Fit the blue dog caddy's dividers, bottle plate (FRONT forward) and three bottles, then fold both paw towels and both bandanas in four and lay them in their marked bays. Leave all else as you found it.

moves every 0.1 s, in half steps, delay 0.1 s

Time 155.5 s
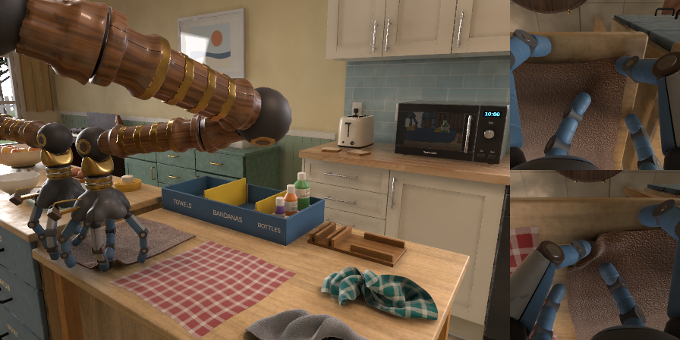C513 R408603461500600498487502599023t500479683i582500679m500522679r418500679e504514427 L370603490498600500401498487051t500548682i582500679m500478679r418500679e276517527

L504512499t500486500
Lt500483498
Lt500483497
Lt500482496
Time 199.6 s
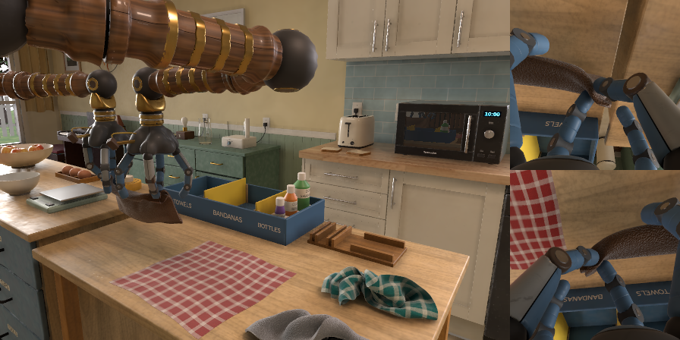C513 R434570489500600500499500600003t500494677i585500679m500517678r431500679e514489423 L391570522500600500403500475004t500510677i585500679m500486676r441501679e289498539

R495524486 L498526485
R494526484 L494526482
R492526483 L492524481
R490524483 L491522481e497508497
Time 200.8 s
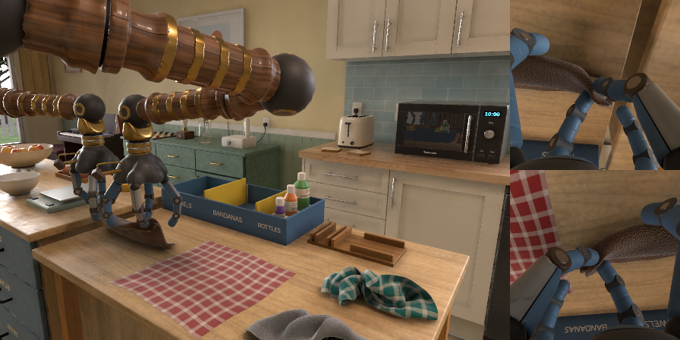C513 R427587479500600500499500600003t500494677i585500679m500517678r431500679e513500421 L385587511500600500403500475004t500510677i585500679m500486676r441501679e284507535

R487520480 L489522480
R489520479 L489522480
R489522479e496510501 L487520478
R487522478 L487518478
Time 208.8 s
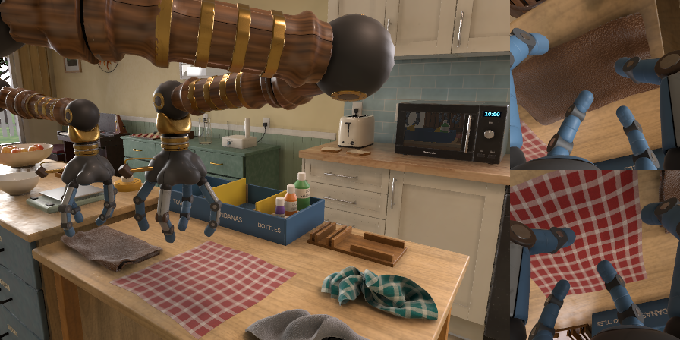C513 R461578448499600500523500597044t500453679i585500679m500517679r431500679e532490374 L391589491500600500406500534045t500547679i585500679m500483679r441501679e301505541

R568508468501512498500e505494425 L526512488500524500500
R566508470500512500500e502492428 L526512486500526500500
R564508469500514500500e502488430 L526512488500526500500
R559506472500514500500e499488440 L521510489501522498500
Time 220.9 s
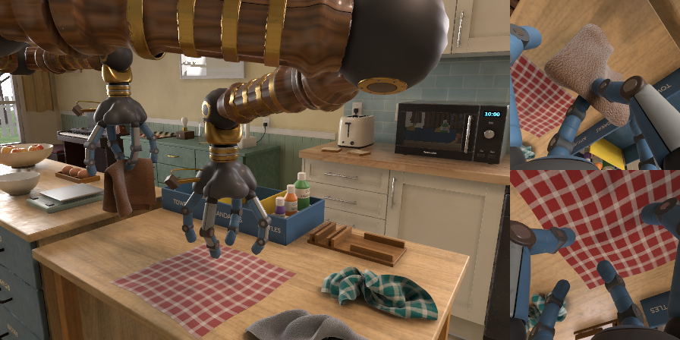C513 R484581438500600500538500593044t500453679i585500679m500517679r431500679e532487348 L411551501500600500420500561006t500508678i595500679m500483680r405500679e318479548

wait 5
Li498500500r502500500
Li492500500r509500500
hold
Li492500500r508500500
Li494500500r506500500
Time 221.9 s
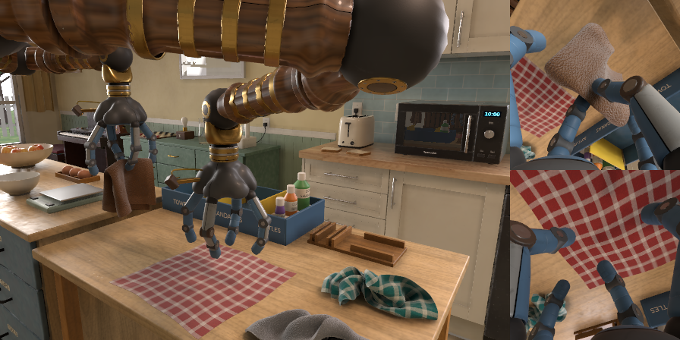C513 R484581438500600500538500593044t500453679i585500679m500517679r431500679e532487348 L411551501500600500420500561006t500508678i587500679m500483680r414500679e318479548

hold
hold
hold
hold
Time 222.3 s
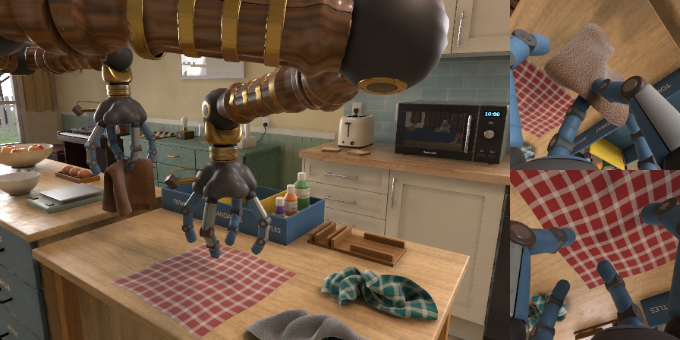C513 R484581438500600500538500593044t500453679i585500679m500517679r431500679e532487348 L411551501500600500420500561006t500508678i583500679m500483680r418500679e318479548

hold
L502498501
L509498506
L521498514
L532498521
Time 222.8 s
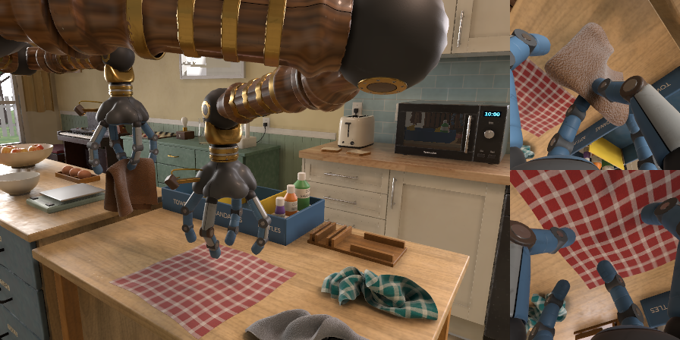C513 R484581438500600500538500593044t500453679i585500679m500517679r431500679e532487348 L413551502500600500420500561006t500508678i583500679m500483680r418500679e320479548

L544498530
L552498537e537500501
L556498538e546496500
L556498538e541496501
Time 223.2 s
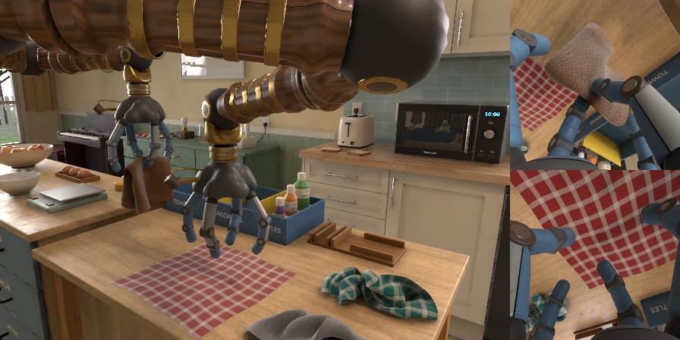C513 R484581438500600500538500593044t500453679i585500679m500517679r431500679e532487348 L425551510499600500420500561006t500508678i583500679m500483680r418500679e328479548

L556498540e546500498
L556496540e544502497
L556496540e547502496
L556498540e545504495
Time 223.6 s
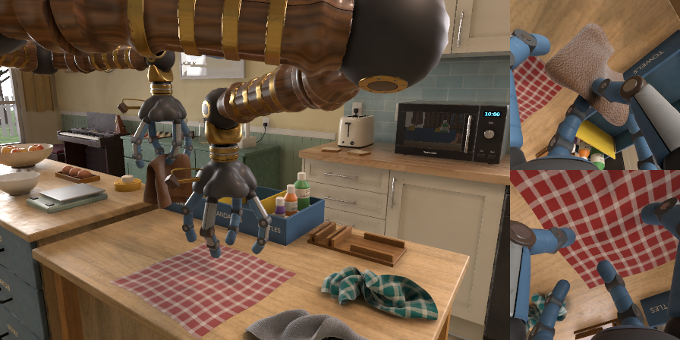C513 R484581438500600500538500593044t500453679i585500679m500517679r431500679e532487348 L438551519499600500420499561006t500508678i583500679m500483680r418500679e338478547

L556498538e549500494
L556498538e550500492
L556496540e552500491
L557494542e548498490
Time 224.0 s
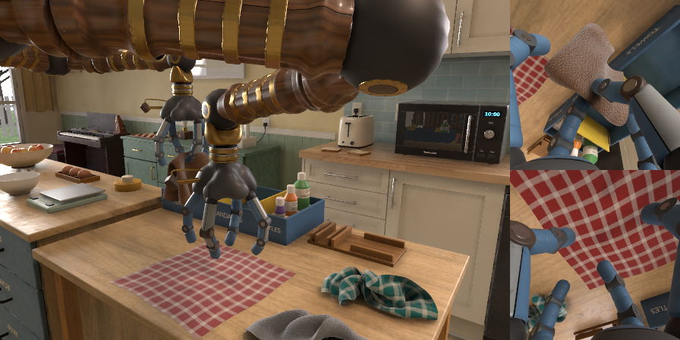C513 R484581438500600500538500593044t500453679i585500679m500517679r431500679e532488348 L449551527499600499420500561006t500508678i583500679m500483680r418500679e346479546

L556500540e555502488
L556496540
L554498539
L556496540
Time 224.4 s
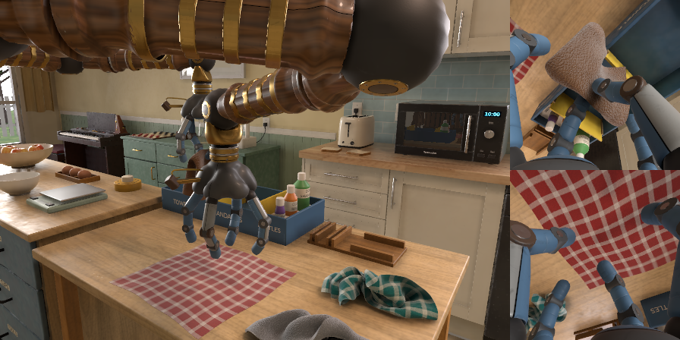C513 R484581438500600500538500593044t500453679i585500679m500517679r431500679e532487348 L464550537499600499420500561006t500508678i583500679m500483680r418500679e360478543

L556498540e561498479
L556498540e564498476
L555500541e561504473
L552504539e562502471
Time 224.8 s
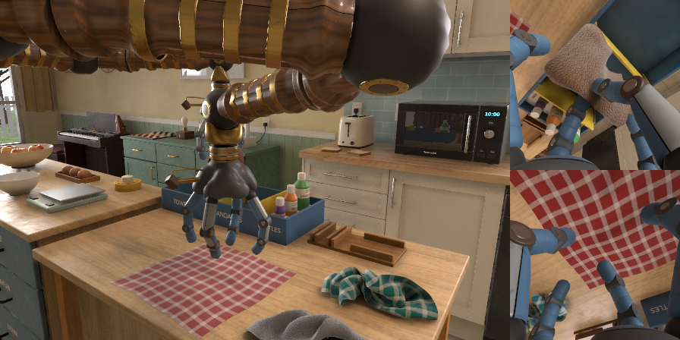C513 R484581438500600500538500593044t500453679i585500679m500517679r431500679e532487348 L477550546499600499420500561006t500508678i583500679m500483680r418500679e373478538

L541510534
L530514529
L515522523
L502530517
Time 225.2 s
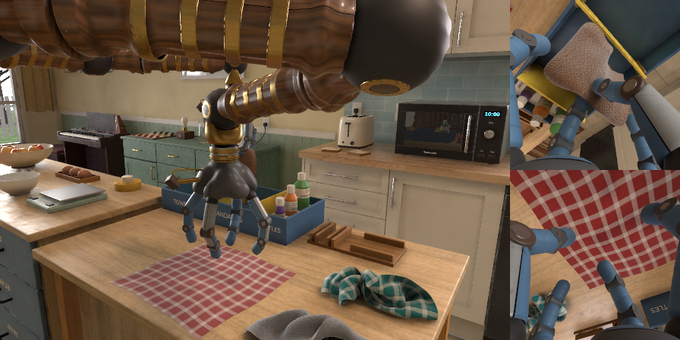C513 R484581438500600500538500593044t500453679i585500679m500517679r431500679e532487348 L485554552499600499420500561006t500508678i583500679m500483680r418500679e382480533

L490532516
L486530515
L482528514
L477526515
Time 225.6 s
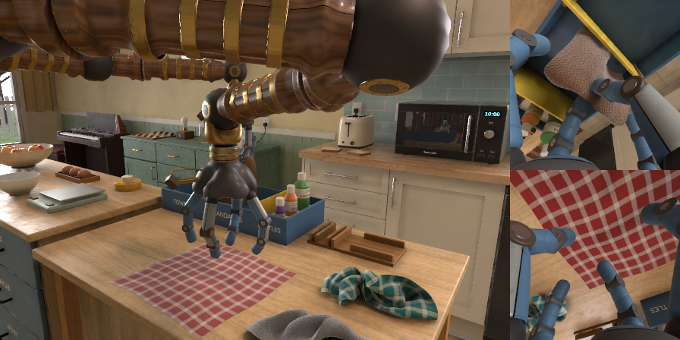C513 R484581438500600500538500593044t500453679i585500679m500517679r431500679e532487348 L483561556500600500420500561006t500508678i583500679m500483680r418500679e380484534

L476524514
L478524513e493510502
L477524515
L476522514
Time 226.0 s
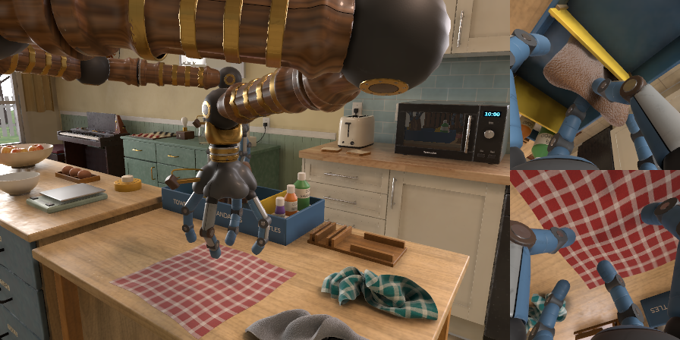C513 R484581438500600500538500593044t500453679i585500679m500517679r431500679e532487348 L479566559500600500420500561006t500508678i583500679m500483680r418500679e377486535

L476522514
L476522514
L475522516
L475520516
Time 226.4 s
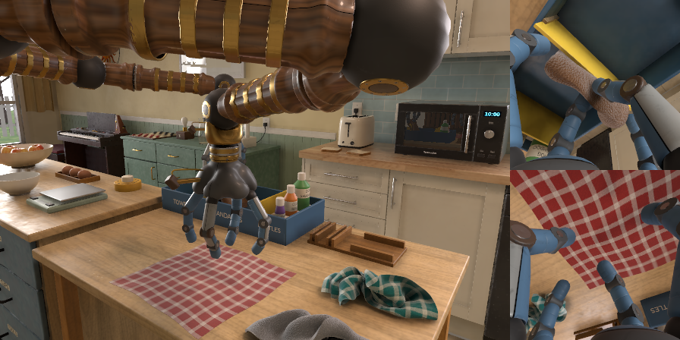C513 R484581438500600500538500593044t500453679i585500679m500517679r431500679e532487348 L474572562500600500420500561006t500508678i583500679m500483680r418500679e374489537

L473520516
L473520516
L473520518
L473522518e491506502
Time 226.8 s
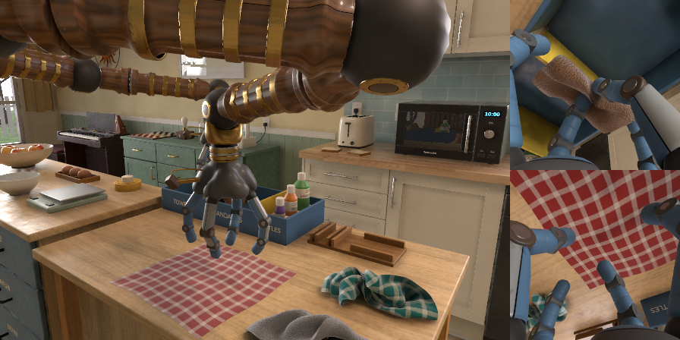C513 R484581438500600500538500593044t500453679i585500679m500517679r431500679e532487348 L469576566500600500420500561005t500509678i583500679m500484679r418500679e368492539

L473524518e491506502
L475520516
L478516513
L483510510
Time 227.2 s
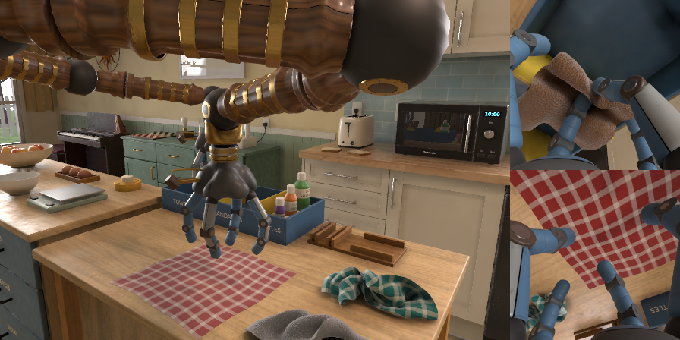C513 R484581438500600500538500593044t500453679i585500679m500517679r431500679e532487348 L464581570500600500420500561005t500509678i583500679m500484679r418500679e365493540

L486506507
L491504504
hold
hold
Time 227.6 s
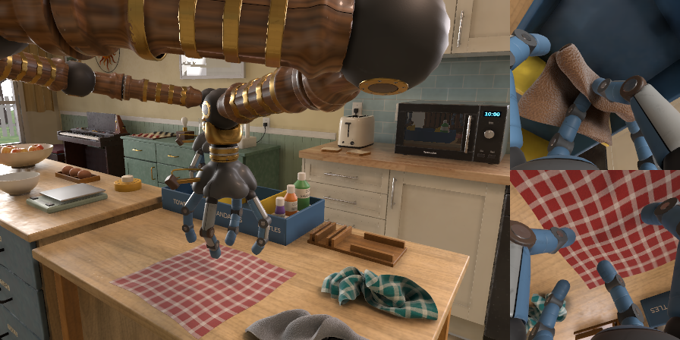C513 R484581438500600500538500593044t500453679i585500679m500517679r431500679e532487348 L462583571500600500420500561005t500508678i583500679m500483680r418500679e364494540

hold
hold
hold
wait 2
L494500500
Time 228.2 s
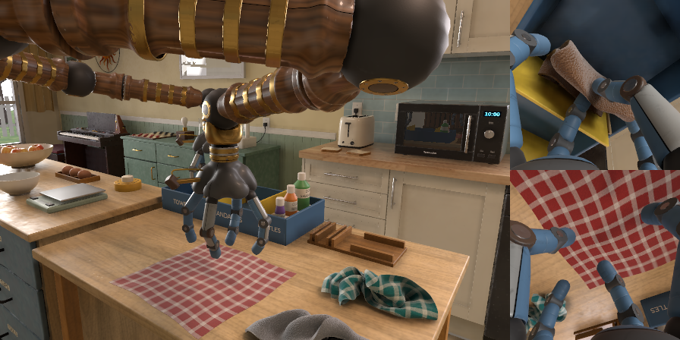C513 R484581438500600500538500593044t500453679i585500679m500517679r431500679e532487348 L462583571500600500420500561005t500508678i583500679m500483680r418500679e364494540

L493502502
L488506505
L486508507
L483510510
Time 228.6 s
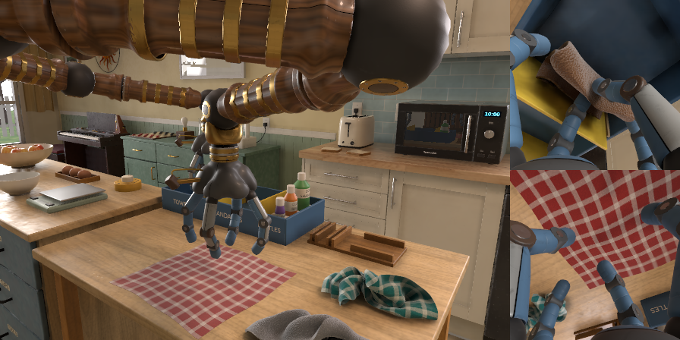C513 R484581438500600500538500593044t500453679i585500679m500517679r431500679e532487348 L461584572500600500420500561005t500508678i583500679m500483680r418500679e362495540

L480512511
L478514513
L480514511
L481512509
